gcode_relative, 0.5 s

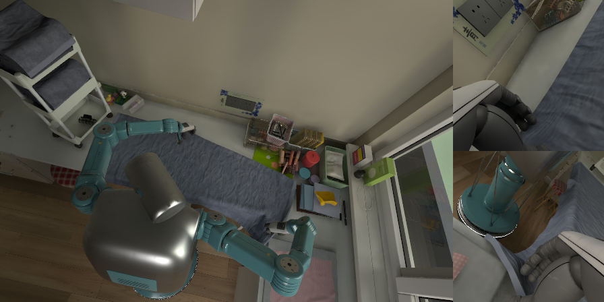R 211 -561 796, -3 -20 -98, 13 97 -21, 32, tips 15 23 125, 21 70 126, 4 70 125. L 648 -2 778, 5 -4 -100, -82 57 -6, 33, tips 16 -22 124, 21 -69 125, 4 -70 125. Camera -24 -189 1928, 48 -4 -88, 19 -97 15

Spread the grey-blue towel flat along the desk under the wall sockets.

T1 G91 G1 X0.5 Y-0.1 Z-6.8 A0.0 B0.0 C0.0 S32.2
T2 G91 G1 X-12.9 Y-81.4 Z35.2 A-1.9 B-1.8 C-3.0 S6.8
T2 M100 (thumb) 0.3 -13.0 -2.6
T2 M100 (index) 0.0 9.0 -2.0
T2 M100 (middle) 0.0 5.5 -0.5
